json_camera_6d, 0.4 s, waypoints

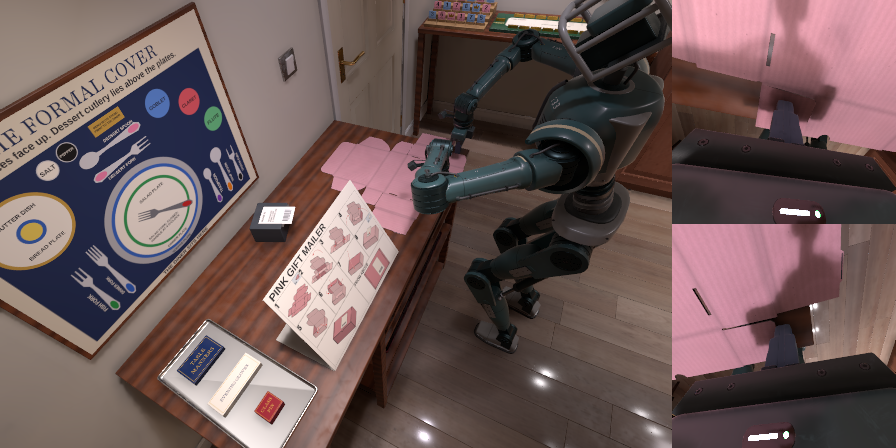R 478 -289 1444, 12 62 77, 48 -72 51, 0. L 346 -97 1295, 11 64 76, 47 -71 53, 0. Base. Camera 978, -11 -64 -76
{"right": {"position": [0.478, -0.289, 1.444], "rotation": [-0.871, -0.306, 0.385, 0.477, -0.719, 0.506], "gripper": 0.000}, "left": {"position": [0.346, -0.097, 1.295], "rotation": [-0.876, -0.295, 0.381, 0.469, -0.706, 0.531], "gripper": 0.000}, "base": [0.000, 0.000, 0.000]}

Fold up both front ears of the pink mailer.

{"right": {"position": [0.462, -0.299, 1.399], "rotation": [-0.872, -0.302, 0.386, 0.476, -0.711, 0.518], "gripper": 0.000}, "left": {"position": [0.347, -0.093, 1.299], "rotation": [-0.872, -0.301, 0.386, 0.476, -0.705, 0.525], "gripper": 0.000}, "base": [0.000, 0.000, 0.000]}
